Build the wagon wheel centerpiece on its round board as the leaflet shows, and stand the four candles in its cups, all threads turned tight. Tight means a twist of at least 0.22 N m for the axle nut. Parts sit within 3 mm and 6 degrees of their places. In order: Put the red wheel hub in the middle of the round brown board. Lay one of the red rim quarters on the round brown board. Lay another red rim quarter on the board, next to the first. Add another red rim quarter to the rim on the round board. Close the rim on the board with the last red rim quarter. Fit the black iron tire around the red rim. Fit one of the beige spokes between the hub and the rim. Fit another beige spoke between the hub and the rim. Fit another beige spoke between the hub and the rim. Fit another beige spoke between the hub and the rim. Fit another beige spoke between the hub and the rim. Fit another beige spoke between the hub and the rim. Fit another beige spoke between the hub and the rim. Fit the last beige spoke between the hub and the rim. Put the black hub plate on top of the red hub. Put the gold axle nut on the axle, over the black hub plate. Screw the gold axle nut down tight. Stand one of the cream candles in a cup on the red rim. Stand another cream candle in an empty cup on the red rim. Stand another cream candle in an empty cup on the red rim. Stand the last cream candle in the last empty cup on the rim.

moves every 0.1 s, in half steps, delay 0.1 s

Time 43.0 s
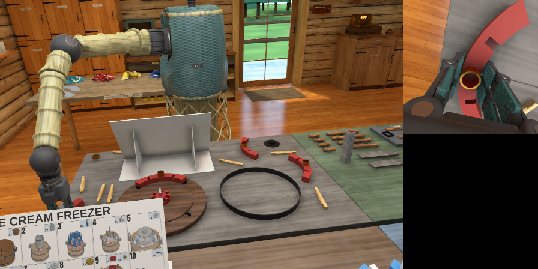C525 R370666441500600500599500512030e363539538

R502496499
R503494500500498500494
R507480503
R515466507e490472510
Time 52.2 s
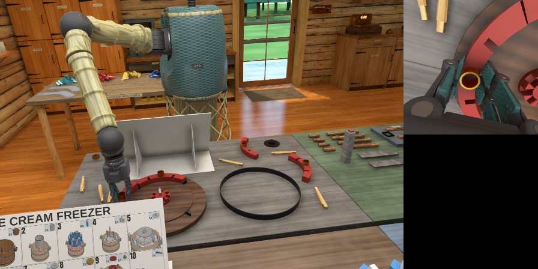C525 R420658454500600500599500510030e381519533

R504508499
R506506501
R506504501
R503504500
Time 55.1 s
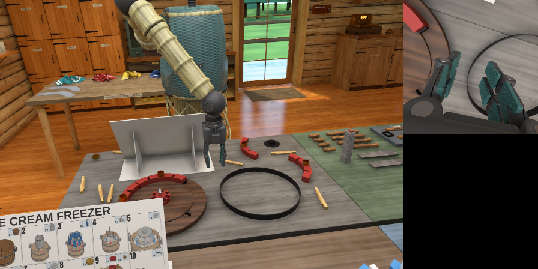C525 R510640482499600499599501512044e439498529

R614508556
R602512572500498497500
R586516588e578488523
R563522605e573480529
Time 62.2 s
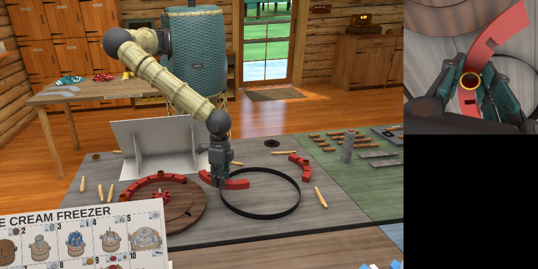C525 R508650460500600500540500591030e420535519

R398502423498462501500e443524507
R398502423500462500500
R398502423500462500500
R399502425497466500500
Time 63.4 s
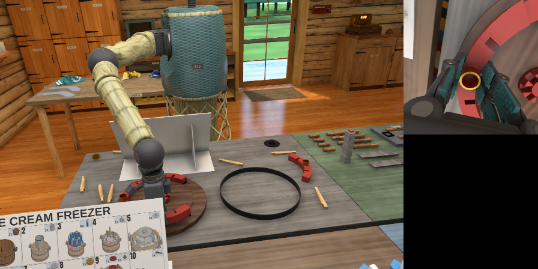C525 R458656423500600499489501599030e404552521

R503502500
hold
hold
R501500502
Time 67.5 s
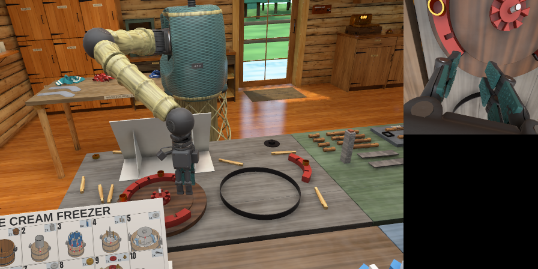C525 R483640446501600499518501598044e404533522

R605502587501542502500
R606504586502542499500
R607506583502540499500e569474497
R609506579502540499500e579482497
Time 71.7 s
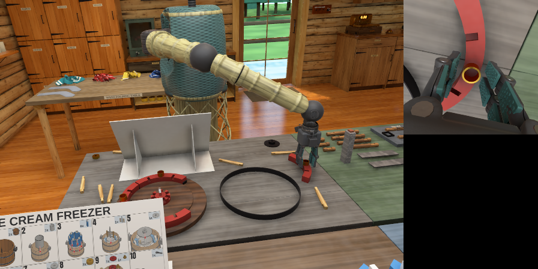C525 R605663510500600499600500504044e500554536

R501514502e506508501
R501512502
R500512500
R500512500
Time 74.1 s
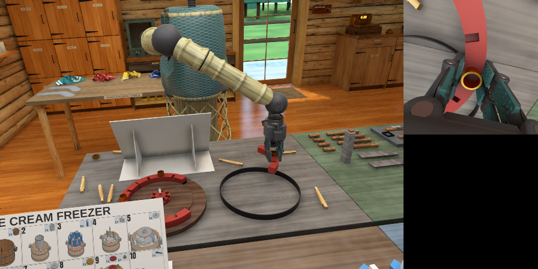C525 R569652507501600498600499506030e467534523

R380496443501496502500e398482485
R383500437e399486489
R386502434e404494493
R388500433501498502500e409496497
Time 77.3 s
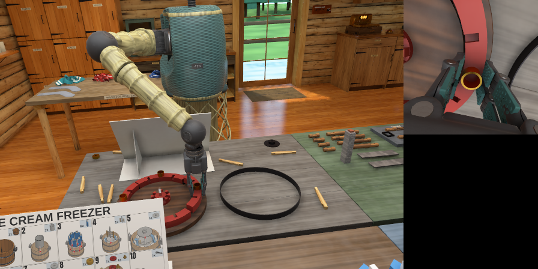C525 R488658462500600499599500510030e406537521

R501512502
R500512500e502506499
R497510500e497506500
R496506501498500501500e497502500
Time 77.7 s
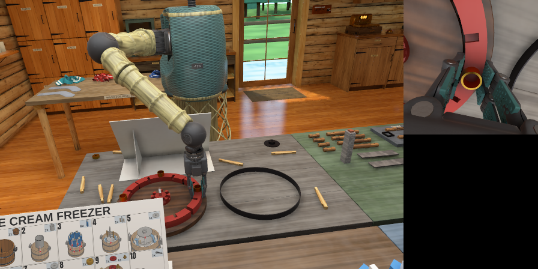C525 R488660462500600499599500510030e407538521

R496504501
R498504501
R500504500
hold
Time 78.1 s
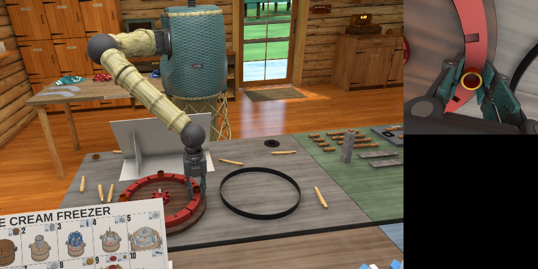C525 R488661462499600499599501510030e406539521

hold
R500504500500500500514
hold
R500502500
R500496500
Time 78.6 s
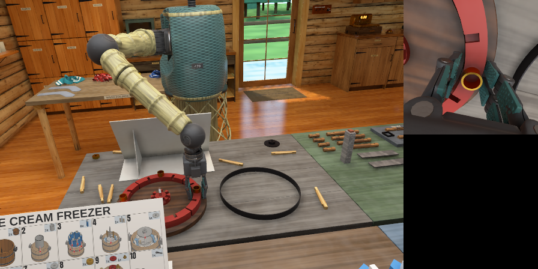C525 R488661462500600499599501510044e406539521

R501478502
R504458502
R512438503e492464506
R523430508e499460506
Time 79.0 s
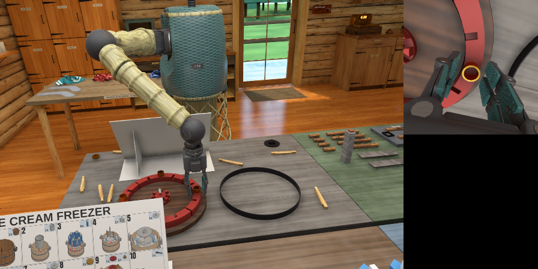C525 R488655462500600499599501510044e405535521

R540444511e516468501
R558472515
R576508519
R581538520e567520486
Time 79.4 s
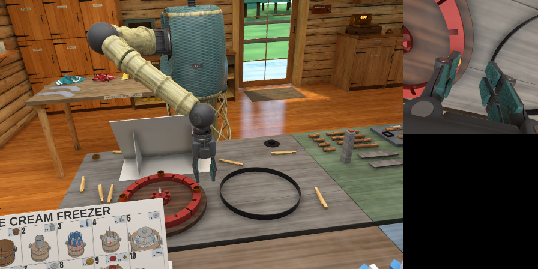C525 R496644464500600498599501510044e408529522

R566562519e561540486
R543568511500500500500e545542490
R522560506e525536494
R507542503
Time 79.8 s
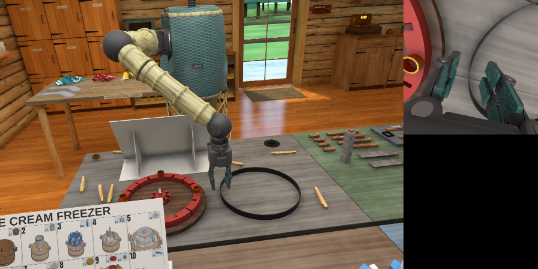C525 R511657468499600499599501510044e422536519

R501522502
hold
R500502500
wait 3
R500502500
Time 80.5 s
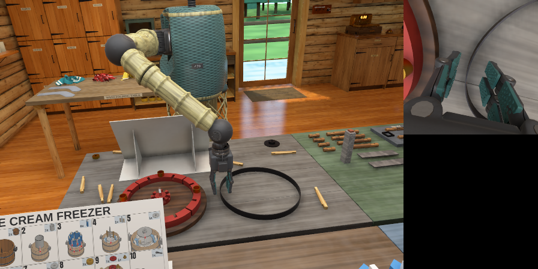C525 R511661468499600499599501511044e423540518

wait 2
R497504500500500500478
R499510498
R500512500
R500512500
R500510500
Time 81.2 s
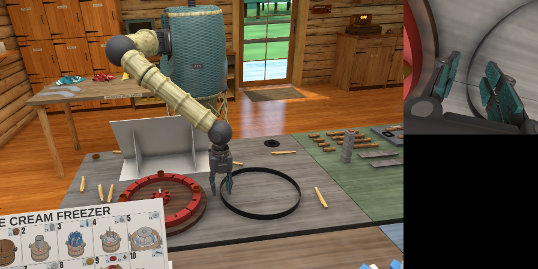C525 R511663468499600499599501510044e424541518

R500512500
R500512500
R500512500
R500510500
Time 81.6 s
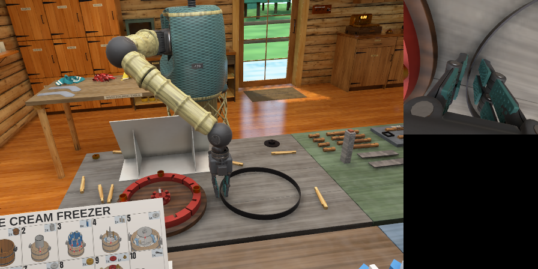C525 R511665468499600499599501510022e424542518

R500510500
R500512500
R500514500
R500512500
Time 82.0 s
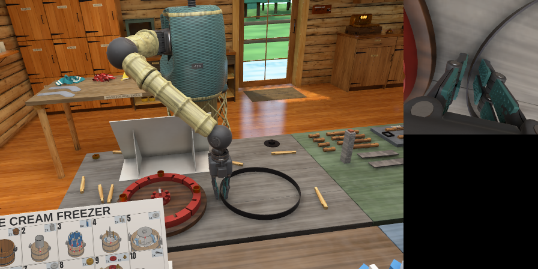C525 R511667467499600499599501511022e425543518

R500512500
Re497506500
R500502500
hold
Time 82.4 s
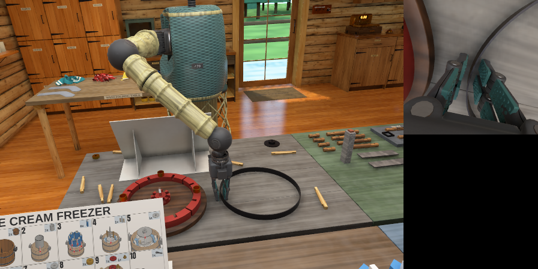C525 R511669467499600499599501511022e425545518

hold
hold
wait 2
R500504500500500500478
hold
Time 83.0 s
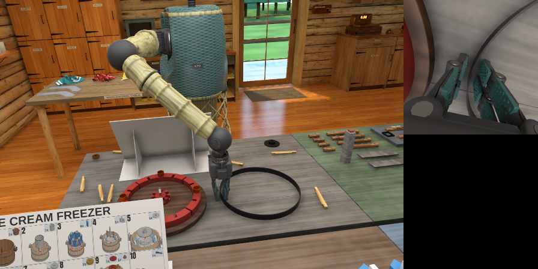C525 R511669467499600499599501511022e425545518

R500494500501500504500
R503478500500500510500
R506460501497500517500
R510446503498500521500
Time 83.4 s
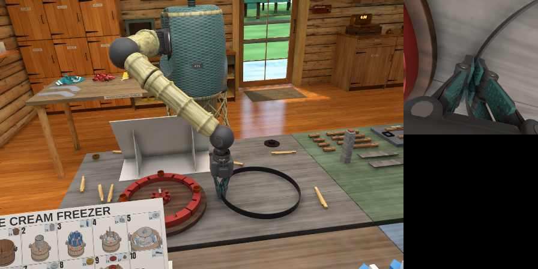C525 R511666467495600499599506511004e427543518

R514434502498500524500
R518430502497500527500e565448508
R521430502497500530500e567454511
R524432502497502530500
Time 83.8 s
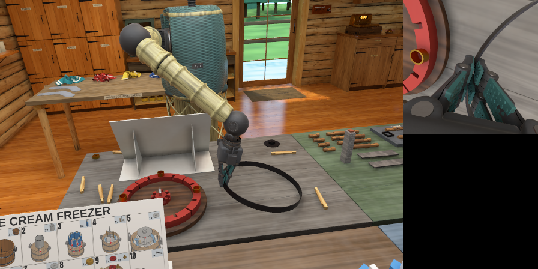C525 R514651468476597497597524510004e438532519

R530432503497500527500
R532434504497500527500
R536436506495500528500e580474519
R540438504495500528500e580480521
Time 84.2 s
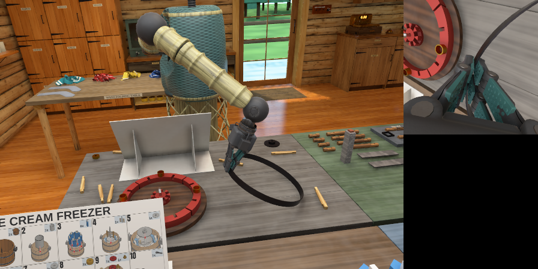C525 R520637468457590495590543509004e454523522

R542440504497500527500e578486523
R545442504498500524500
R549446506498500518500
R549448506498500514500
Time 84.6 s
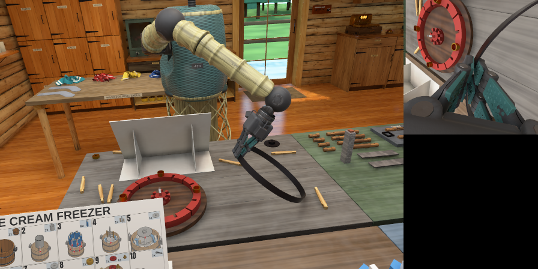C525 R528625469443582494581558508004e471520527

R549448506499500508500
R548444505e532486517
R535444504499500498500e514480512
R521446502e504474509
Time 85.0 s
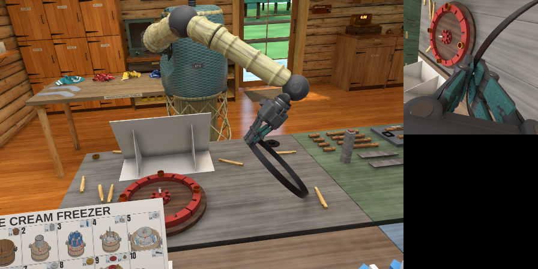C525 R539613471436577493576564508005e483519532

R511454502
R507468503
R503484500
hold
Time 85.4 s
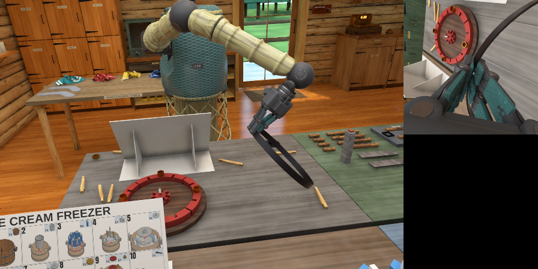C525 R542603471436577493576564508005e484514534

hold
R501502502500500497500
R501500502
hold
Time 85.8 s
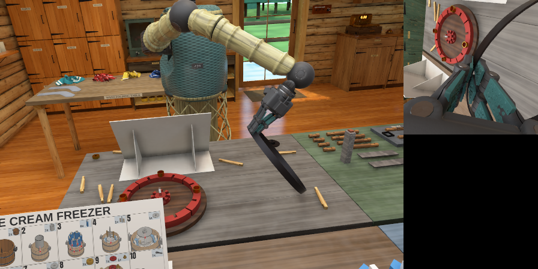C525 R542603471436577493576564508006e484514534

R489498498499500496500
R466496495499498496500
R437492488500492497500e442464488
R414490483502482499500e421454486
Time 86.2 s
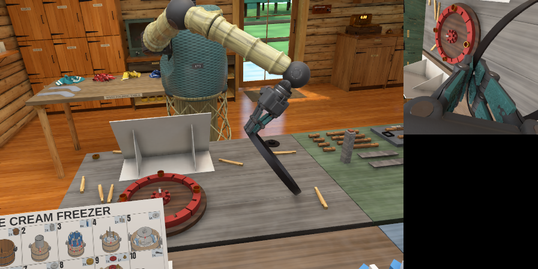C525 R537603470437577491577564509007e481512533

R399490479500474497500e406442489
R396490479500472497500e399442494
R394490480500470497500e397446498
R394490480500468497500e398448502
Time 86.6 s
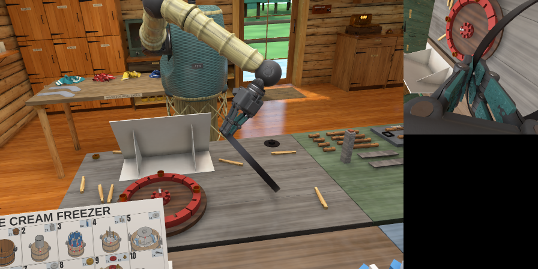C525 R515601465440577479573564524006e461501531

R393488478500468497500e394452507
R393488478502468499500e394460510
R393490478502468499500e392464514
R394490480500470497500e390468518
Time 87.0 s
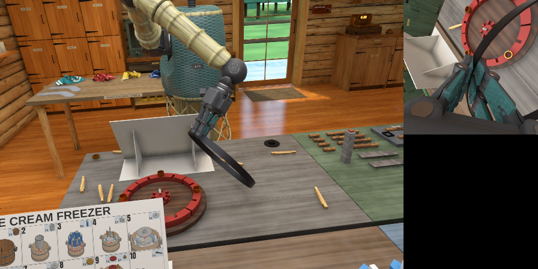C525 R494599461446577466566564540007e439490533

R396492482500470497500e388474522
R397492481500468497500e387478525
R397490481500472500500e391484527
R400490481502478499500e398490529
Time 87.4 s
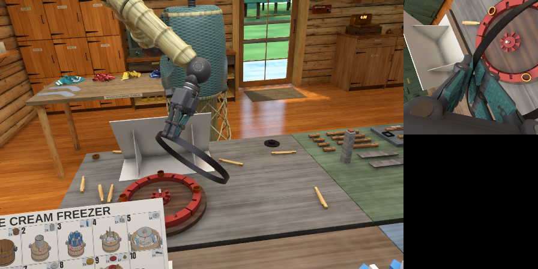C525 R468597455458577452553564556007e414484537

R414494483502486499500e418496527
R439498490e446500517
R466500495e471502508
R489500498502500499500
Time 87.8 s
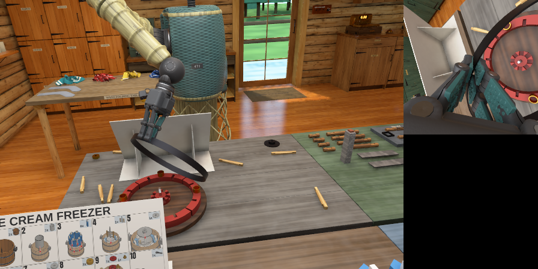C525 R451596452462577448548564560006e396483542

hold
hold
hold
R502486503
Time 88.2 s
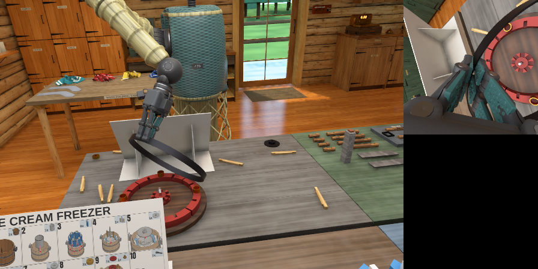C525 R450596452463577448548564560006e395483543

R505472504503500500500
R511472512503502500500
R513482518
R516494518
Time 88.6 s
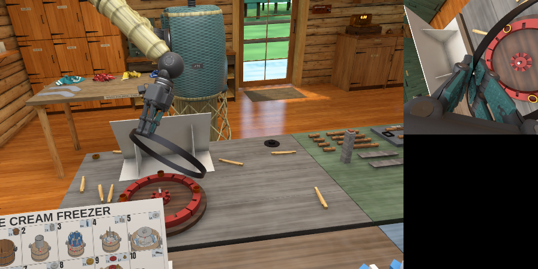C525 R451592454462577449548564560006e396481544

R513502515
R507504510
R504500505
hold
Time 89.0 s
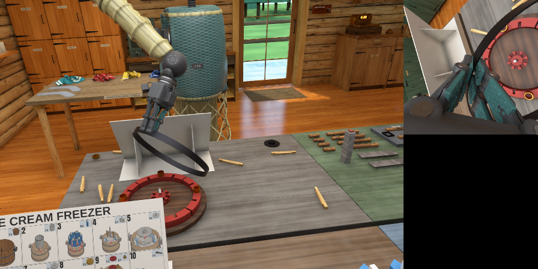C525 R453592456462577449548564560006e397479545

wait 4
R502500503
hold
hold
hold
R502512503502498499500e496508495
R504524505e497514492
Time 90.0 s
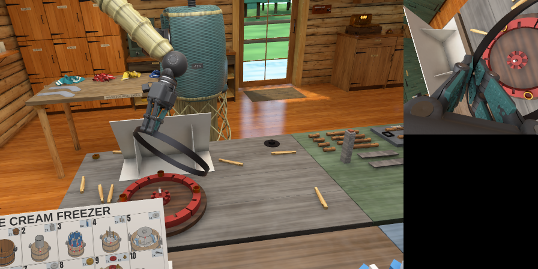C525 R454592456462577449548564560006e397479545

R504536505502498499500e502516489
R502540503e505518486
R501538502e503518488
R500530500e500516490
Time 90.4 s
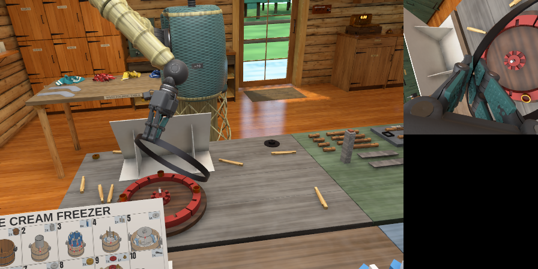C525 R454600457462577449547564561006e398483542

R494522495505498496500e493516493
R489518488508498494500e485514496
R484518482510500493500e478520496
R482522476510500490500e472526495
